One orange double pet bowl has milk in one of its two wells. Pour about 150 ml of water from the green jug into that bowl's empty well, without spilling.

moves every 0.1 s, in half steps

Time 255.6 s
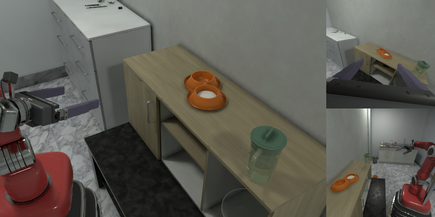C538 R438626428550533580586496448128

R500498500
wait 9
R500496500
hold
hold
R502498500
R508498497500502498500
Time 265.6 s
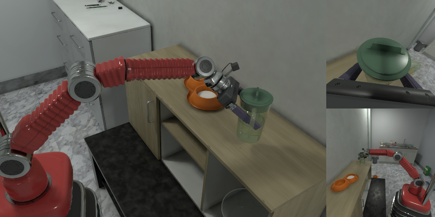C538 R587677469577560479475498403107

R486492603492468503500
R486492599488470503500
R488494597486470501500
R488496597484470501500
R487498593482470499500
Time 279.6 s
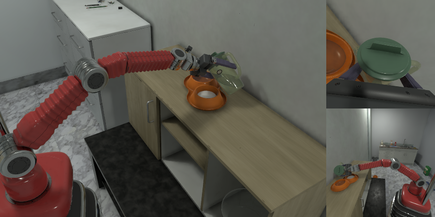C538 R574687565589538525545423455107

R500492494500502500500
R499490486502504502500
R501486468506508506500
R504482452511514509500
R507478433515520513500
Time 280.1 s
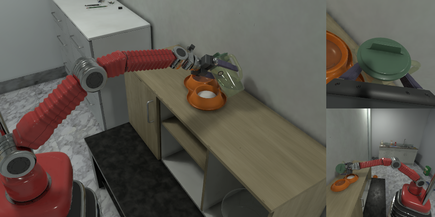C538 R575685558589542520546429447107

R506478425519524515500
R508478419521524514500
R508476419521524512500
R508478419521526510500
R508478419521526510500
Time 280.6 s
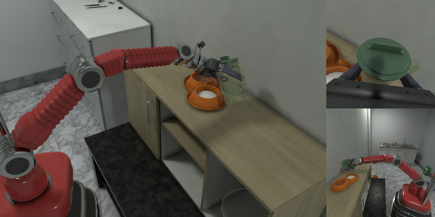C538 R578681537586550510540447425107

R508480419521526510500
R508480419523526508500
R508482419523526506500
R507484417521526506500
R507484413520526504500
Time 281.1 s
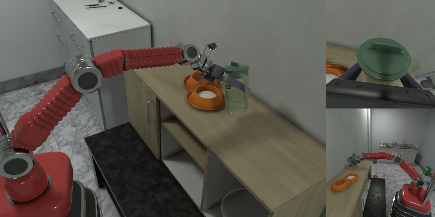C538 R581678516583556502524467409107

R507484415522526502500
R509488411522526502500
R509490411520528502500
R509488409518530501500
R509488407518530501500
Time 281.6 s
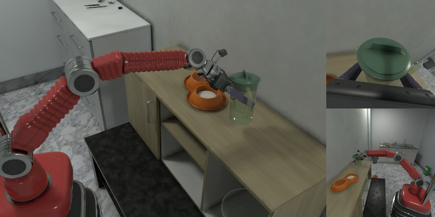C538 R584676493581558493501486401107

R508492405516530499500
R508492401514530499500
R508496401512530497500
R510496397510530497500
R508502395508532497500
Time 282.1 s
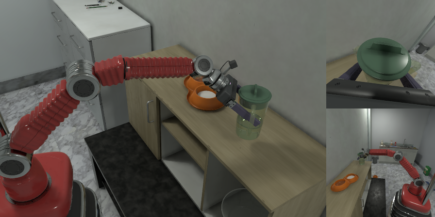C538 R587676467578559479474499403107

R510502397504532498500
R508502395502534498500
R508504395500532500500
R508508395500532500500
R506514399500532498500
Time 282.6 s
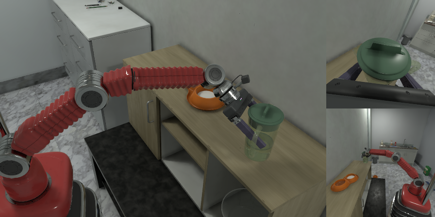C538 R590679440569560458448500415107

R505526413498528498500
R503538434498520498500
R501544464500512500500
R499538486500504500500
R498530498
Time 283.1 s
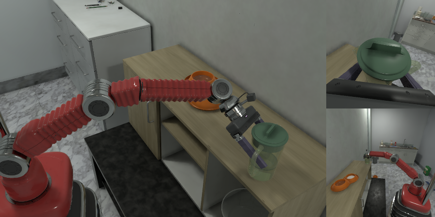C538 R591690428563559449437500422107

R498522498
R498510500
R498504500
hold
hold
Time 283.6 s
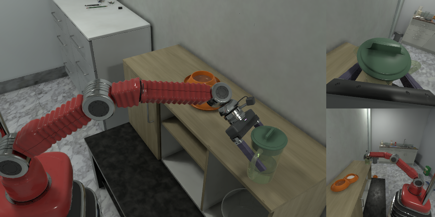C538 R591692428563559450438500422107

hold
R498502500500500500521
hold
hold
hold
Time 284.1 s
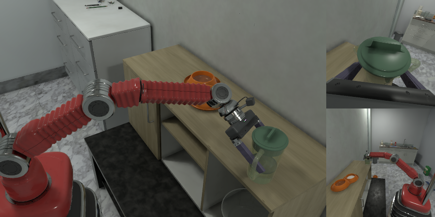C538 R591693428563559450437500422124

hold
hold
R498496502
R494494504
R485484511
